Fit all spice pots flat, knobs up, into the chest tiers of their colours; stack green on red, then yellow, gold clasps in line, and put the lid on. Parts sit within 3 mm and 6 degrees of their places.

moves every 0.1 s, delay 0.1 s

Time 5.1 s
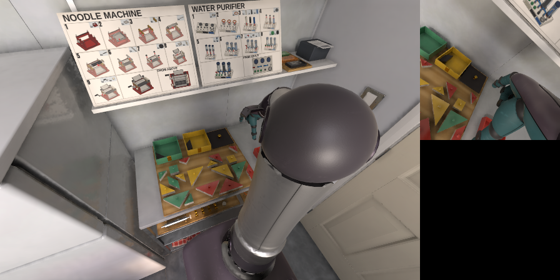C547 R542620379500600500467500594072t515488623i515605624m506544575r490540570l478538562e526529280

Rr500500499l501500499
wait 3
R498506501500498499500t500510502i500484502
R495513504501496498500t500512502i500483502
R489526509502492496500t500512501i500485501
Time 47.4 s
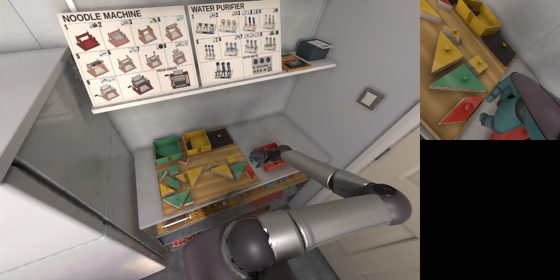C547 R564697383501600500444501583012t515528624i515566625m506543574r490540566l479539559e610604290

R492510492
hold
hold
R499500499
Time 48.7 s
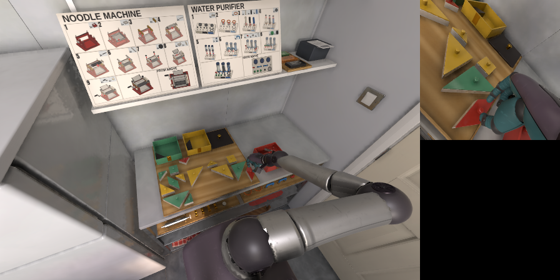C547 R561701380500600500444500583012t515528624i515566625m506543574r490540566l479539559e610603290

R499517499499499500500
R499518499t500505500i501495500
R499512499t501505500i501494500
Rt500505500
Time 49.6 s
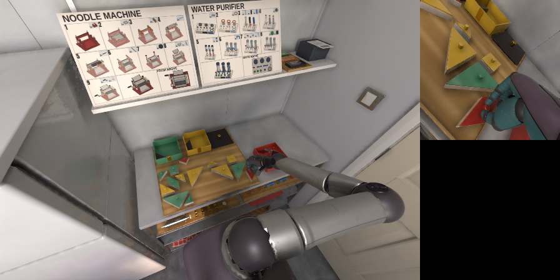C547 R561706380500600499443500582001t515534624i516558625m506544573r490540565l479539558e610606292

Rm500500497r500500497
Rm500500497l500501498
hold
R499499499
R499494499e501499496
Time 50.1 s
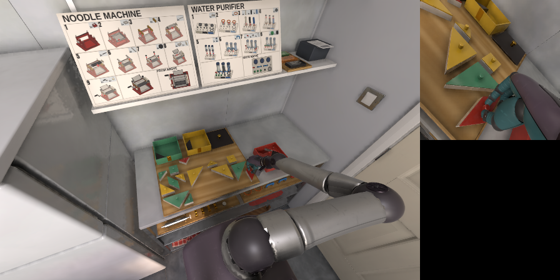C547 R561706380500600499443500582001t515535624i516558625m506544569r491540561l479540555e610606292

R499487499e500493496
R500474500e500486492
R500464501500502500500e499477490
R504462506500508500500e495468496
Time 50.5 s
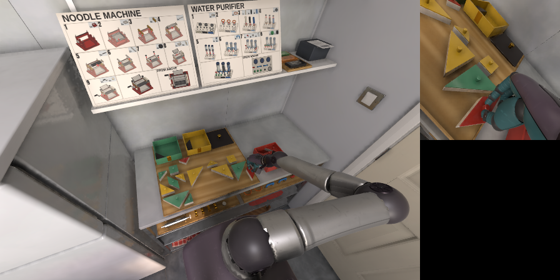C547 R561703379500600499443500582001t515535624i516558626m506544569r491540561l479540555e610604290

R509467511500515500500
R512478517500521500500
R514488520500524499500
R515495522500526499500
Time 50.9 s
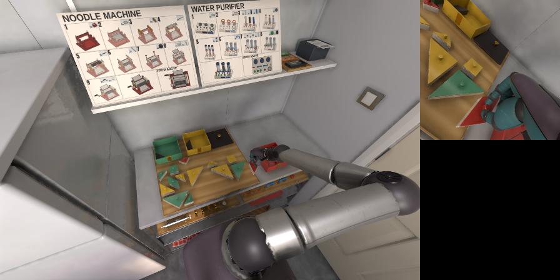C547 R564692383500600499455501589001t515535624i516558626m506544569r491540561l479540555e607592292

R514498521500525500500
R513496519501522500500
R513494518501520500500
R514492518501519499500
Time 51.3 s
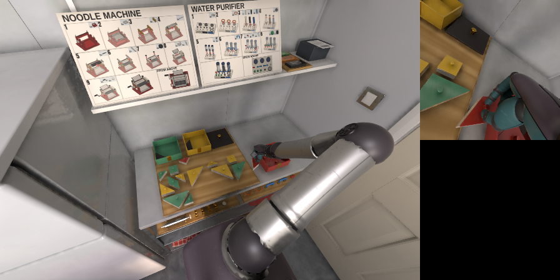C547 R569692390499600498484501599001t515535624i516558626m506544569r491540561l479540555e588570311

R514494516501519499500
R513496515501519499500
R517498521500526499500
R524498530500536499500
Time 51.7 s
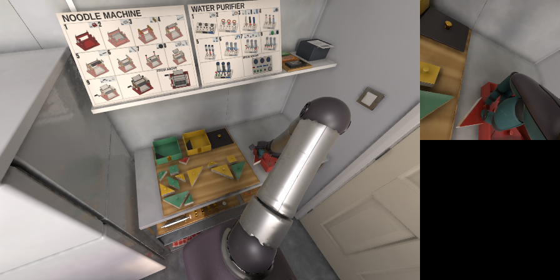C547 R574690396499600500507500600001t515535624i516558626m506544569r491540561l479540555e568562325

R529498538500545499500
R531497542500549499500
R529497541500548499500
R526499537500544499500
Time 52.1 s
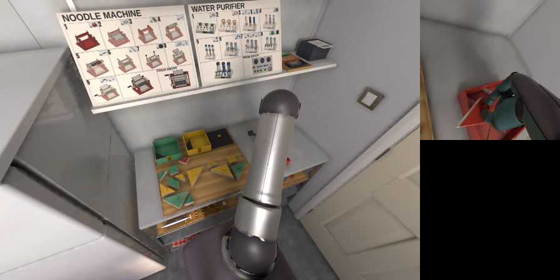C547 R584690408499600499554501584001t515535624i516558626m506544569r491540561l479540555e547565339

R519502528500534498500
R512504518500522498500
R506505509500512499500
hold
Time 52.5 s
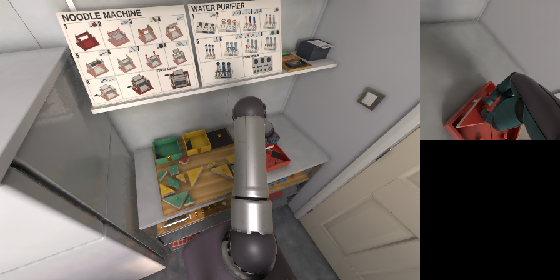C548 R590690417500600500581500559001t515535624i516558626m506544569r491540561l479540555e531576348

hold
hold
R500499498500500499500
hold
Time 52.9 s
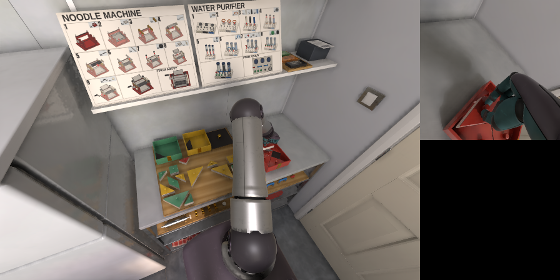C547 R591691418500600500583500556001t515535624i516558626m506544569r491540561l479540555e529579350

hold
R500499499
hold
hold
hold
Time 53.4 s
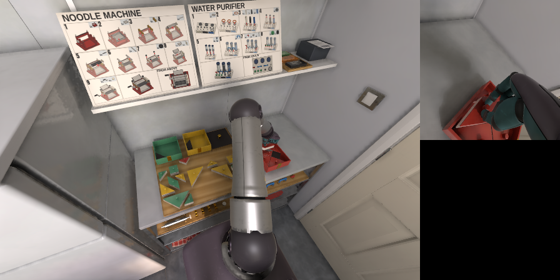C547 R591691418500600500583500556001t515535624i516558626m506544569r491540561l479540555e529579350

R501499498
hold
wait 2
R500501499500501501500
R500503500499501501500
